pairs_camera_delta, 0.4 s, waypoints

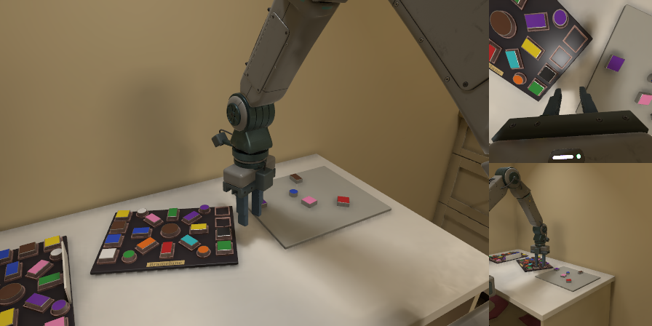R 11 107 718, 0 90 43, 63 -34 70, 35. Base. Camera 469, -1 -89 -45

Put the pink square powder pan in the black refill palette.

position x=+130 y=-37 z=+90 rotation rx=+0.2 ry=+10.3 rz=+5.0 | base forward=+0 left=+0 turn_left=+0.0
